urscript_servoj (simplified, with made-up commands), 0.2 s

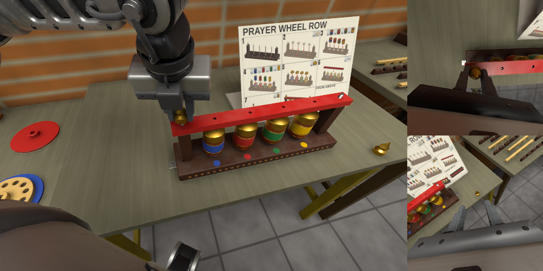R joints 91 93 -64 130 -95 72 32, 414 -339 1017, 70 10 -71, 15 -99 0, 43. L joints 103 49 -83 135 -86 100 106, 337 169 933, 24 9 -97, 35 -93 0, 26. Torso joints 296. Base. Head 22 49. Camera 112 30 1167, 61 25 -75, 38 -93 0
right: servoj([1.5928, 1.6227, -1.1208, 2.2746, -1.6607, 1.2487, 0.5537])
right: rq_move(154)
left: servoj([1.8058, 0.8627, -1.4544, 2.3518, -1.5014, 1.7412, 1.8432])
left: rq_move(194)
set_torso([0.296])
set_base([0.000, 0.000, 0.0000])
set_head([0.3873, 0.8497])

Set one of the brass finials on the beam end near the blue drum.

left: servoj([1.7911, 0.8656, -1.4650, 2.3601, -1.5230, 1.7314, 1.8476])
left: rq_move(210)
set_head([0.3899, 0.8492])
